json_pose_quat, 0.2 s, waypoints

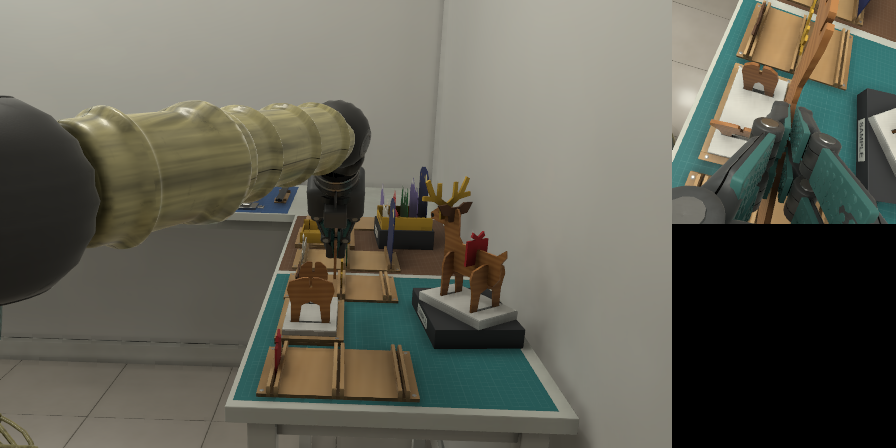R 660 239 167, -9 61 -79, 99 15 1, 4. Camera 803 -642 428, -16 95 -25, 99 17 3
{"arm": {"position": [0.660, 0.239, 0.167], "rotation": [0.244, -0.617, -0.718, -0.214], "gripper": 0.004}}

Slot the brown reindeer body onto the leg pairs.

{"arm": {"position": [0.625, 0.274, 0.172], "rotation": [0.244, -0.619, -0.715, -0.216], "gripper": 0.000}}
